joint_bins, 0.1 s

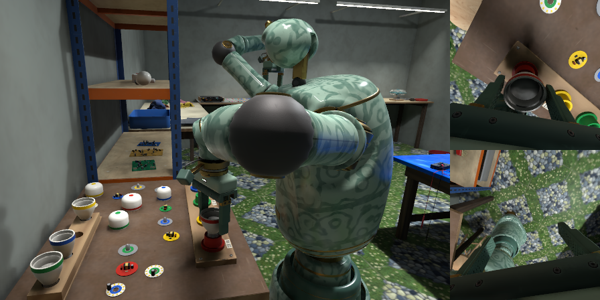R joints 144 19 45 112 1 124 31, 91 -520 337, 0 1 -100, -68 -73 -1, 110. L joints 126 55 -112 142 123 -93 146, 361 205 79, 0 0 -100, 57 -82 0, 68. Torso joints 203. Base. Camera 365 783 411, -5 -96 -27, -100 4 2

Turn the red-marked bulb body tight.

128 128 128 128 128 128 128 255 128 127 128 128 128 128 129 122 128 128 128 128
